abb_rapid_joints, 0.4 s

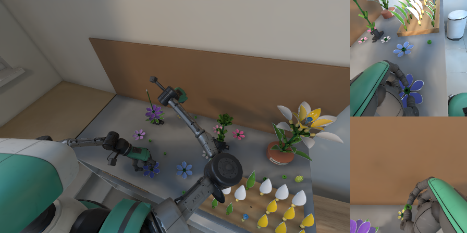R joints 92 46 -70 95 50 -75 90, 674 -170 181, 25 37 -90, 84 -55 1, 3, tips 18 34 106, 19 58 108, 7 45 63, -10 43 56, -22 41 51. L joints 75 33 -79 119 76 -57 17, 340 -90 36, -30 -11 -95, -34 94 0, 12, tips 18 -28 107, 17 -66 108, 6 -44 74, -10 -40 66, -21 -39 60. Torso joints 172. Base. Camera 101 -352 761, 61 20 -76, 19 -98 -10
T_ROB_R: MoveAbsJ [92.5,45.9,-69.6,95.5,49.8,-74.6,90.2], vmax, fine, tool0;
T_ROB_R: g_MoveTo 2.9;
T_ROB_R: Set_thumb [17.8,33.6,106.1];
T_ROB_R: Set_index [19.3,58.2,108.1];
T_ROB_R: Set_middle [6.7,44.8,63.0];
T_ROB_R: Set_ring [-9.8,43.1,55.9];
T_ROB_R: Set_little [-21.7,41.3,51.0];
T_ROB_L: MoveAbsJ [75.0,32.7,-78.8,118.9,75.9,-57.1,16.7], vmax, fine, tool0;
T_ROB_L: g_MoveTo 11.9;
T_ROB_L: Set_thumb [17.9,-27.7,106.5];
T_ROB_L: Set_index [17.4,-65.6,108.3];
T_ROB_L: Set_middle [6.5,-43.7,74.0];
T_ROB_L: Set_ring [-9.9,-40.3,66.0];
T_ROB_L: Set_little [-21.1,-38.8,59.9];
Set_torso [172.3];
Set_base [0.0,0.0,0.0];

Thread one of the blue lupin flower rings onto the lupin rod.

T_ROB_R: MoveAbsJ [98.0,37.2,-66.2,90.9,57.4,-76.3,79.0], vmax, fine, tool0;
T_ROB_R: g_MoveTo 0.0;
T_ROB_R: Set_thumb [17.8,39.8,103.2];
T_ROB_R: Set_index [19.6,50.8,104.0];
T_ROB_R: Set_middle [6.7,44.8,62.9];
T_ROB_R: Set_ring [-10.0,42.5,56.1];
T_ROB_R: Set_little [-21.3,41.3,51.0];
T_ROB_L: g_MoveTo 12.3;
T_ROB_L: Set_thumb [17.9,-27.9,106.5];
T_ROB_L: Set_index [17.3,-65.5,108.2];
T_ROB_L: Set_middle [6.4,-43.9,73.5];
T_ROB_L: Set_ring [-10.0,-40.9,65.1];
T_ROB_L: Set_little [-20.8,-38.8,59.9];
